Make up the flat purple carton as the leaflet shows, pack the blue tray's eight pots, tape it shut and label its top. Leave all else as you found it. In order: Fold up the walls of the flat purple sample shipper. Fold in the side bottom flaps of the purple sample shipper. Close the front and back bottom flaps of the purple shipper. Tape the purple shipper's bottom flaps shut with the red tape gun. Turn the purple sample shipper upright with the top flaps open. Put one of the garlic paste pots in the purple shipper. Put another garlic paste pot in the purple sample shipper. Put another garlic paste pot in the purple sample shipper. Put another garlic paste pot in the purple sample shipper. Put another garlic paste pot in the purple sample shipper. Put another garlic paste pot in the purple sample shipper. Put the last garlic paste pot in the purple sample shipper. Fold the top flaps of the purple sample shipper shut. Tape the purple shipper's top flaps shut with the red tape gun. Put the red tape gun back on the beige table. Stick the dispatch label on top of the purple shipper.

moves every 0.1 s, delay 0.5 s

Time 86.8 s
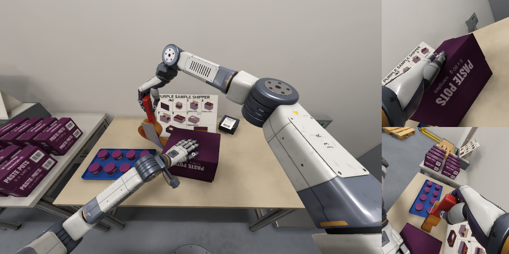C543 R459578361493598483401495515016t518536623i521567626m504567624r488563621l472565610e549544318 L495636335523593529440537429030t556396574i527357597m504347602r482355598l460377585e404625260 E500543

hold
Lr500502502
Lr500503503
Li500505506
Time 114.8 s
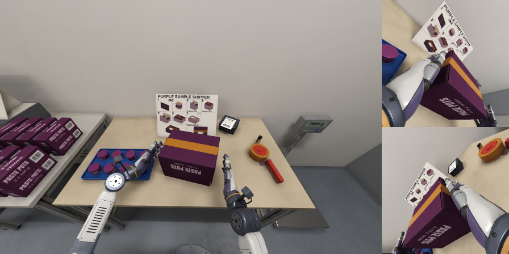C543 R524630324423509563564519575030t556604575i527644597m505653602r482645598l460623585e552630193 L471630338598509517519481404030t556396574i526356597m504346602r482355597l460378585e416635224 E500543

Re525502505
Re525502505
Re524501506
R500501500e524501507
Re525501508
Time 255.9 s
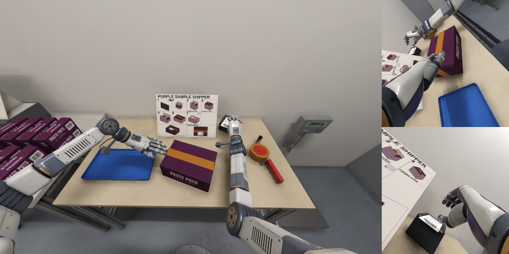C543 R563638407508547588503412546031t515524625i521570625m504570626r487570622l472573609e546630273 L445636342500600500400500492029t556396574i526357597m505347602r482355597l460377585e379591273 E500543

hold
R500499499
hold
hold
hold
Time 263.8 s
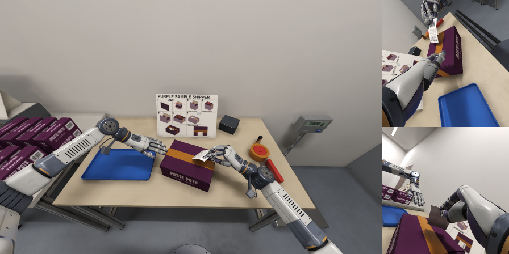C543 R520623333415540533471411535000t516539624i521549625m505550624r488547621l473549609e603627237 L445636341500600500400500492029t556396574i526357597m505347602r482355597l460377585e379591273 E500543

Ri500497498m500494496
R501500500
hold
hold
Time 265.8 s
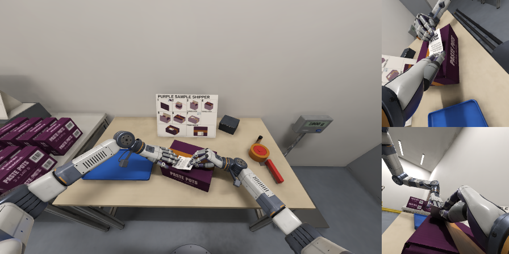C543 R504635331406534496466410526000t516539624i521549625m505550624r488547621l473549609e590630257 L459650336500600500400500492030t556396574i526357597m505345600r482355597l460377585e384599274 E500543

Rt500495500i500508502m500505500r500506500l499505500 Lr500500499
Rt500488500i501518500m500512501r500513500l499519501 Li501502502m500505506r501500500
Rt500487499i500511499l500515500 Lm500505507r500502502
Rt500488500i500509499m500507501r500510501l501509499 Li501502503
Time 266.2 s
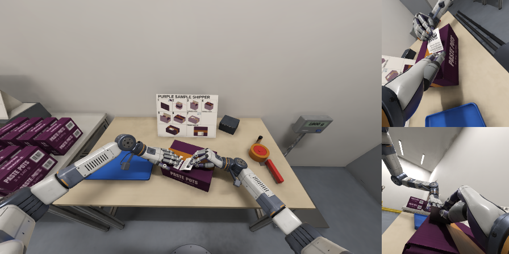C543 R504635331406534496466410526000t516539624i521550626m505551624r488547621l473549609e590630258 L460652336503600501400503492032t556396574i526355595m504343597r482354596l460377585e385600273 E500543

Rt500493499i500503499m500503500r500506501l501503499 Lm500507509r500502503
Ri500502500 L500506499m500507508
R502500500t500499500l500501500 Lm500507508r500502502
R511501497t500501500 Lr500504504
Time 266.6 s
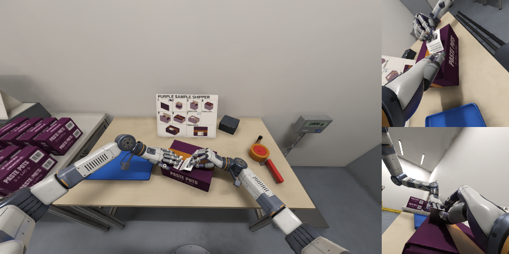C543 R504635331406534496466410526009t515533624i521557627m505557624r488554621l472557610e590630258 L460652336504600501400504492032t556396574i526356596m504343597r482354596l460377585e384600273 E500543

R521502493499500499500t501502501e517495491 Li502501501m500509510r500503503
R527501491498500496500t501505501e526491489 L499506499r500501501
R527502490497500492500t500507501e530487490 Lm500510511r500501501
R525504491494500483500 Li501501501
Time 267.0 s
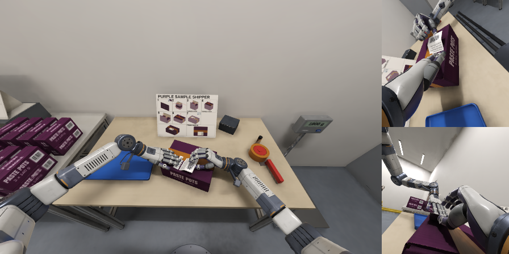C543 R504635331406534496466410526028t515521623i521565625m505564625r488564622l473567609e590630258 L461651336504600502400504492031t556396574i526356597m504343598r482355597l460377585e384600273 E500543

R522506493491500476500 L500506499m500511511
R516511496491500476500 L507505496i500501501m500511512
R510516498492500480500 L514504493i500501501m501512512r500501500
R505512500495500488500 L520505491
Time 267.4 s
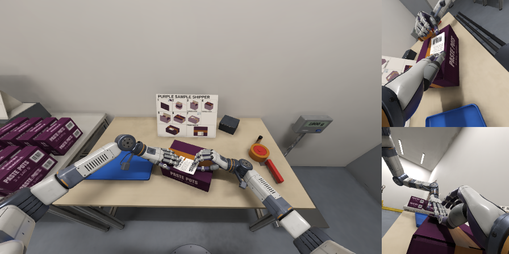C543 R511635329407536496464411527027t515523624i521565625m505564625r488565622l472567609e596628255 L461651336505600502400505492031t556396574i527357597m504344599r482356598l460377585e384600273 E500543

L522506490i499499499r500499499
R501503500t499495501 L523507490
Rt498493501 L523507490m504509509
Rt498492501 L523507490m505509509
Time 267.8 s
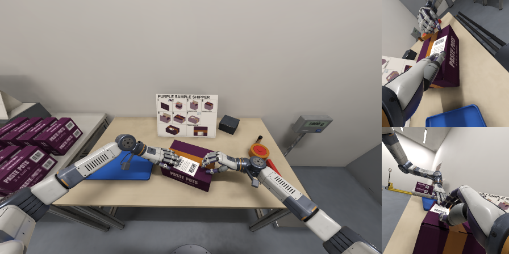C543 R520639325420560491441427535021t515529625i521565625m505564625r488565622l472567609e611618254 L462651336505600502400505492030t556396574i528357597m503346601r482356598l460377585e385601273 E500543

Rt498491501 L524507489
Rt498490502 L522507489m506509509
Rt498489502 L520507490m506509509
Rt498488502 L513507493m507509509
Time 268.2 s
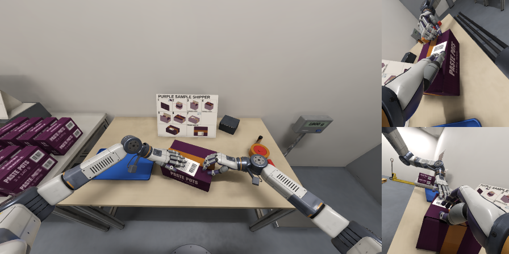C543 R522642325427568488434436538016t516534624i521565625m505564625r488565622l472567609e615615256 L470650333505600502401505491029t556396574i527357597m502348603r482355598l460377585e387603274 E500543

Rt497487502
Rt497487502 L502507498m507508509
Rt497486502
Rt497486502 Lm506508508
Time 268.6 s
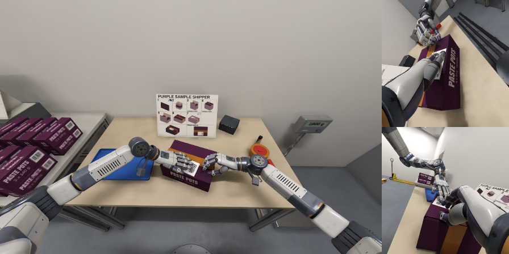C543 R521642325427568488434435538016t516534623i521565625m505564625r488565622l472567609e615615256 L479650330505600502401505491029t556396574i527357597m502348603r482355598l460377585e391605276 E500543

Rt497485502 Lm506507508
Rt497484502
R502496500t497484503 L501499498m506507507
R502483500t497483503e509490503 L501485498m505509509
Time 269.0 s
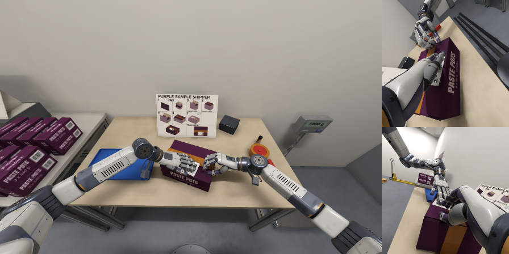C543 R521642325427567488434435538017t516533623i521565625m505564625r488565622l472567609e615615256 L482650329505600502401505491029t556396574i527357597m504347603r482355598l460377585e393606277 E500543

R508473495t497471500i500512500m499513500r500513500l500512500 L499474499
R517470486t500471497i500524500m499523501r500523500l498524500 L497466500m502504503
R526473475t502486498i500523500m500520501r500521500l499522499 L488465500m497495495
R534476468t502499500m500514500r500514500l501512498 L475470500m495492492
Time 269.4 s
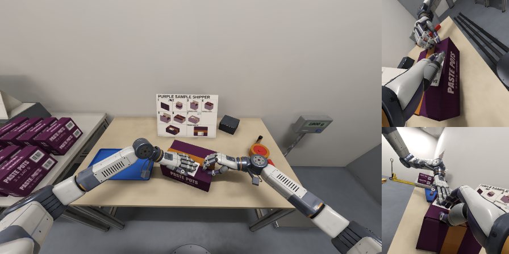C543 R521641325427567488434435538018t516532623i521565625m505564625r488565622l472567609e615615256 L482651328505600502401505491030t556396574i527357597m505346601r482355598l460377585e393606277 E500543

R539480465t501505500 L459479501m496491491
R539481465 L446485503
R534484469 L439489503m499495494
R527487475e513475472 L436490503
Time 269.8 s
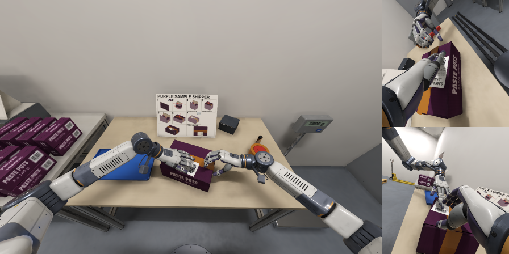C543 R524632322427568488434436538059t513503625i521577626m504577625r488577622l472581610e620609253 L481642327501600501400501492024t556396574i527357597m510358614r482355598l460377585e391603279 E500543

R518492484e505488479 L435491502m499496496
L435490503
L438491503m500497496
R500501500 L445492503m500498497
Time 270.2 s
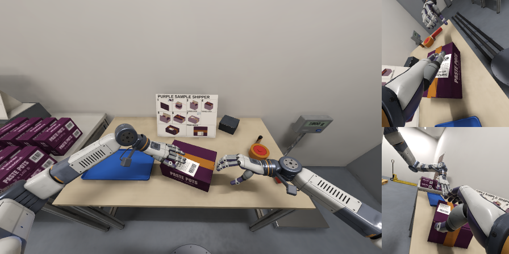C543 R539624309427568489434435539073t515502624i521591626m504590626r488591622l472592608e632596239 L466632328501600501400501492027t556396574i527356597m505351607r482355598l460377585e382595275 E500543

L455493502m500499499
L465495501
L478497501
L490499500m500499499
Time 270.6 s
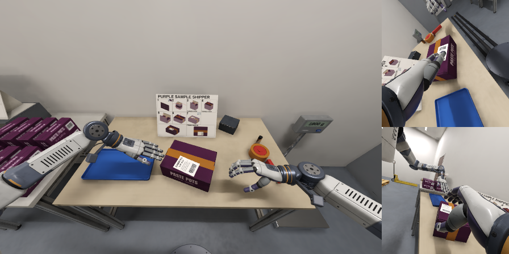C543 R547620302427568489434435538073t515502624i521591626m504591626r488591622l473592608e636588231 L440628329501600501400501492029t556396574i527356597m504348604r482355598l460377585e371585263 E500543

R500500501 Lm500499498
hold
hold
Lm500499498
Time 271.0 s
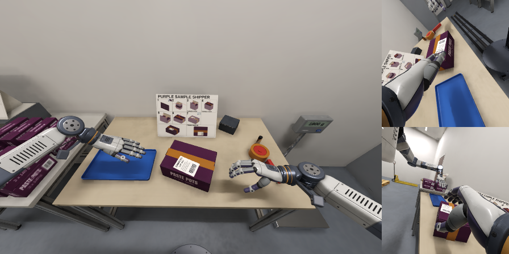C543 R547620301427567488434435538073t515502624i521591626m504591626r488591622l473592608e636588231 L421625330501600500400501493030t556396574i527356597m504346602r482355598l460377585e366579256 E500543

Lm500499498
Lm500498497
hold
Lm500497496
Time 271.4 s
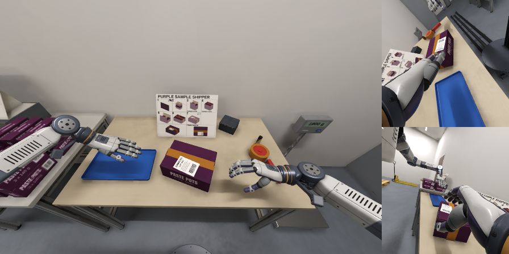C543 R547620302427567488434435538073t515502624i521591626m504591626r488591622l473592608e636588231 L418625330500600500400500492029t556396574i527356597m504347603r482355598l460377585e366578255 E500543

hold
hold
hold
hold
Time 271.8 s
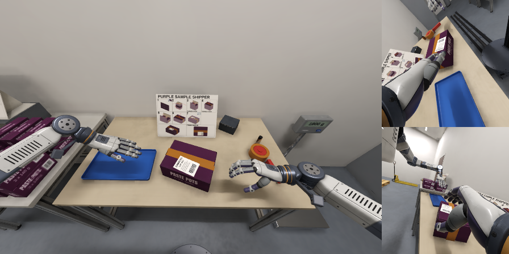C543 R547620302427567488434435538073t515502624i521591626m504591626r488591622l473592608e636588231 L418625330500600500400500492028t556396574i527356597m504349606r482355598l460377585e366578255 E500543

hold
hold
hold
hold
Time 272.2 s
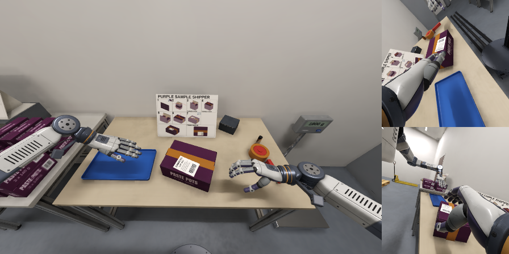C543 R547620302427567488434435538073t515502624i521591626m504591626r488591622l473592608e636589231 L418625330500600500400500492028t556396574i527356597m504349606r482355598l460377585e366578255 E500543

done
